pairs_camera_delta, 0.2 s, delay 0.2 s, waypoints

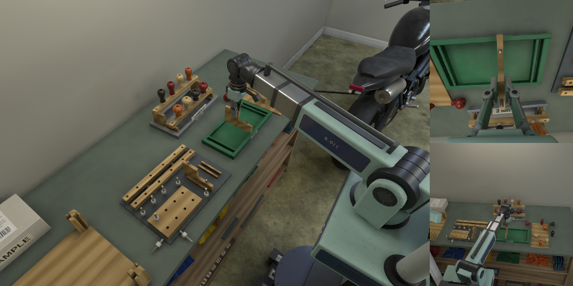R 91 -134 1131, 0 68 74, -60 59 -54, 11. Base. Camera 1732, -1 -68 -74

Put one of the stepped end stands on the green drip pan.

position x=+62 y=-75 z=+72 rotation rx=+0.0 ry=+0.6 rz=+0.2 grip=-11 | base forward=+0 left=+0 turn_left=+0.0
